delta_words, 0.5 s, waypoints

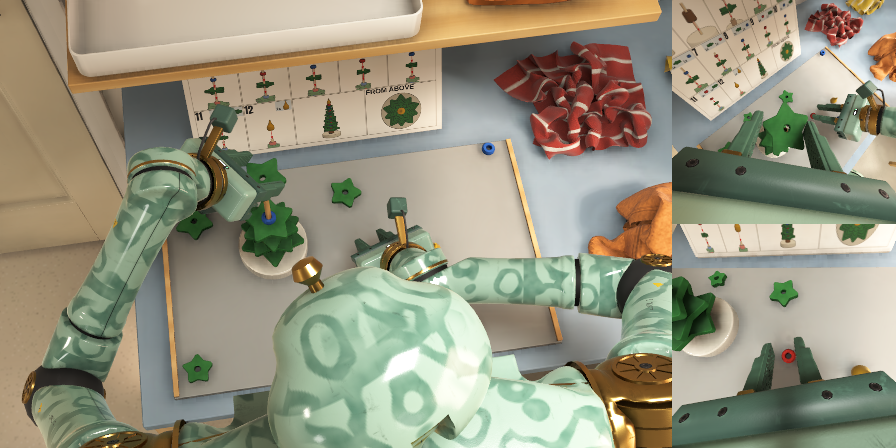R 62 1267 522, -29 76 58, 89 0 45, 27. L -99 1063 536, 45 76 46, 71 0 -70, 53. Base. Camera 1333, 0 92 40, 100 0 0

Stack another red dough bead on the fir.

R down 38 ccw 6 close 3 L down 14 cw 1 close 1 B500500500
